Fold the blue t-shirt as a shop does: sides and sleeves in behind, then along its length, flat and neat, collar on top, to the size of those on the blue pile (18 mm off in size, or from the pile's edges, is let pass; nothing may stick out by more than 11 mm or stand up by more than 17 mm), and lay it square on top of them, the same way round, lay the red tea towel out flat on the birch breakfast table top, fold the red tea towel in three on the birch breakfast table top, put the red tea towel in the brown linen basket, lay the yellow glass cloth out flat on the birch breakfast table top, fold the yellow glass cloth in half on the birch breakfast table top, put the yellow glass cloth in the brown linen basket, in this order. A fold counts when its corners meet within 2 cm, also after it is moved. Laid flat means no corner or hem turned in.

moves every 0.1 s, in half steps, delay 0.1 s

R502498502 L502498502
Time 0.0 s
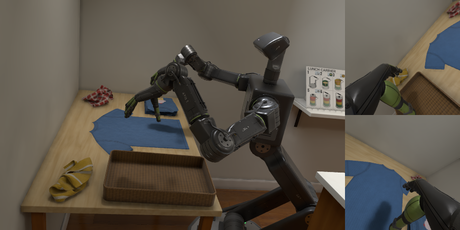C523 R507624631499600500401499517096t515488623i521606624m504606625r487607622l472604602e568610686 L491622522500600500598500482096t515512623i521394624m504394625r487393622l472396602e555617470

B502496504
B507486515
B515473529
B522462542
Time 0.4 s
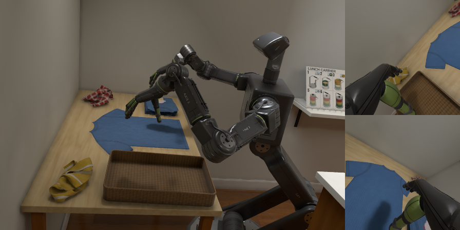C523 R505624630499600501401499514096t515488623i521606624m504606625r487607622l472604602e566610688 L492622521500600501599500485096t515512623i521394624m504394625r487393622l472396602e556617471

L498496512 B528453550
B530449555
B530450555
B527455551
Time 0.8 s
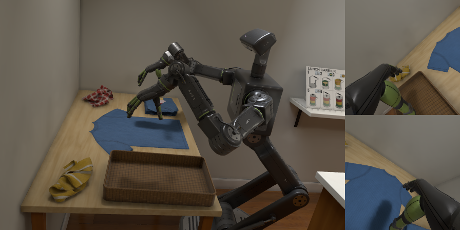C523 R488625635500600500400500499096t515488623i521606624m504606625r487607622l472604602e543610698 L492622525500600500600500500096t515512623i521394624m504394625r487393622l472396602e564617483

B523462542
B516473530
B508486516
hold
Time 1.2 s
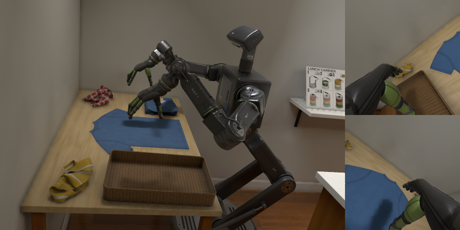C523 R476625635500600500401500488096t515488623i521606624m504606625r487607622l472604602e521610704 L493622526500600500599500511096t515512623i521394624m504394625r487393622l472396602e570617492

hold
hold
hold
hold
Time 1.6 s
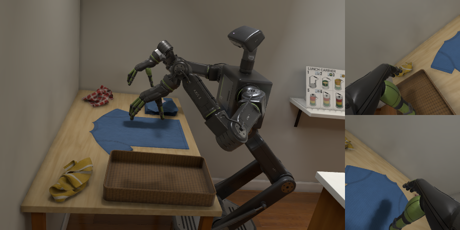C523 R478624633499600500401499488096t515488623i521606624m504606625r487607622l472604602e520610704 L494622524500600501599500512096t515512623i521394624m504394625r487393622l472396602e571617493

hold
hold
hold
hold
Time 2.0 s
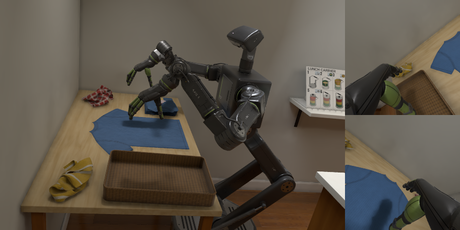C523 R477624634500600500401499488096t515488623i521606624m504606625r487607622l472604602e520610704 L493622525500600500599500511096t515512623i521394624m504394625r487393622l472396602e570617493

R500498502t500501500i500499500m500499500r500499500l500499500 L503498504t500499500i500501500m500501500r500501500l500501500
R496500511500502500500t500512501i500488501m500488500r500488500l500491505 L507502517500508500500t500489501i500512501m500512500r500512500l500509505
R493504519500504500500t500511501i500487501l500492504 L513506532500516500500i500513501l500508504
R488506526500508500500t500515501i500486501m500488500r500489500 L519508548500524500500t500485501i500514501m500512500r500512500
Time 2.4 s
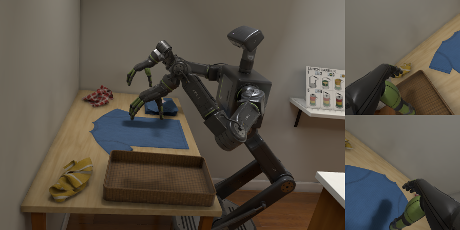C523 R476624634499600500401499489090t515494624i521598625m504600625r488600622l472600605e520610704 L494623526500600500600500508091t515506624i521402625m504400625r488400622l472400605e570618493

R482508531500508500500t500513500i500488500m500488500r500489500l501490504 L523510561500530500500t500487500i500512500m500512500r500512500l501510504
R479510535500510500500t500513500i500488500m500488500r500488500l500487502 L524514567500532500500t500487500i500512500m500512500r500512500l500513502
R481510535500510500500t500512500i500490500m500488500r500488500l500487501 L524516567500532500500t500488500i500510500m500512500r500512500l500513501
R481512533500510500500t500512500i500489500m500488500r500488500l500490500 L524516567500534500500t500488500i500511500m500512500r500512500l500510500
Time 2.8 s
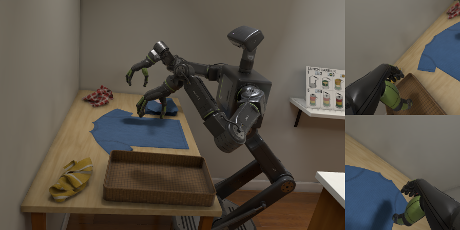C523 R472627641500600500400500495059t515510624i521583626m504585625r488586622l473585610e522611707 L499626539500600500599500486060t515490624i521417626m504415625r488415622l473415610e570620493

R481512533500508500500t500510500i500488500m500488500r500488500l500490499 L524516567500534500500t500490500i500512500m500512500r500512500l500510499
R481512533500508500500t500509500i500494500m500489500r500489500l500495500 L524514569500532500500t500491500i500506500m500511500r500511500l500505500
R483514533500510500500t500502500i500494500m500495500r500495500l500495500 L525516571500532500500t500498500i500506500m500505500r500505500l500505500
R483516533500510500500t500503500m500496500r500496500l500497500 L525518573500532500500t500497500m500504500r500503500l500503500
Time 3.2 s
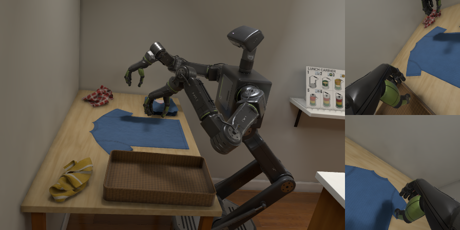C523 R467630648500600500400500502035t515522624i521572626m504571625r488572622l473574609e523612711 L504629553500600500593500462035t515479624i521428626m504429625r488429622l473426609e568623495

R482516531500508500500m500499500 L525518573500534500500t500501500i500502500m500501500
R482516531500508502500t501511498i500494499m500496499 L523518575502534500500t500493499i500504499m500503499
R482518531500510502500t500504499i500498499m500499499 L523518575502532500500t500497500i500500499m500501500r500501500
R482518529500508500500t499500500i500501500m499500500 L525520575500532500500t500494499i500503499m500502499
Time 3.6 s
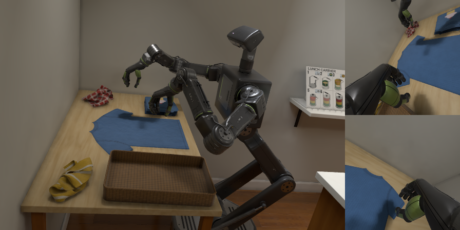C523 R463634654500600500400500508025t515527624i521566625m504568625r488569622l473571609e525614713 L509634569500600500580500441029t515476624i521432625m504432625r488430622l473428609e562626500

R482518529500508500500t499496501m500501500 L525522577500532500500t500501500i500498500m500499500
R484520529500508500500m500501501 L524522579500532500500
R484522529500508500500 L524520581500534500500i500498501
R484522529500508500500 L524520581500534500500
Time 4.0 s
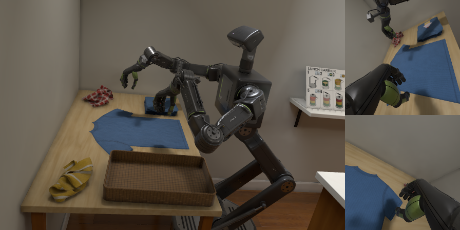C523 R459638660500600500401500514029t515525624i521569626m504569625r488569622l473571609e527615715 L514639586500600500564500423029t515475624i521431625m504431625r488431622l473429609e555630507

R484522529500510502500 L522520582502532500500
R486522526500510502500 L522520580502532500500
R485524524500508500500 L522518578500532500500
R485524522500506500500 L522518578500532500500
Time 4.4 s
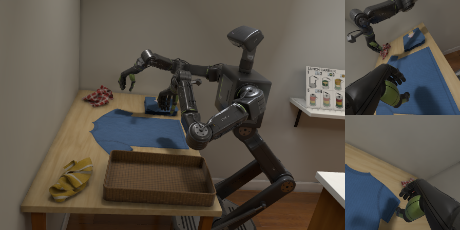C523 R455644666500600500402500521029t515525624i521569626m504569626r488569622l473571609e528617717 L518644604500600500543500410030t515475624i521431626m504431625r488431622l473429609e547634518

R487524524500508500500 L521516576500532500500
R487526524500508500500 L521516574502532500500
R487526522500508500500 L519514574502534500500
R489528520500508502500 L519516572500534500500
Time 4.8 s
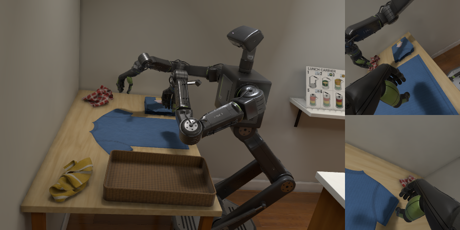C523 R452650672500600499404501526029t515525624i521569626m504569626r488569622l473571609e529619718 L523647620500600500520500402030t515475624i521431626m504431625r488431622l473429609e540636531

R488528518500506502500 L519516572500532502500
R490530518502506500500 L519518572502532502500
R490530518502506500500 L519518572502532500500
R490532516500506500500 L519520572500532500500
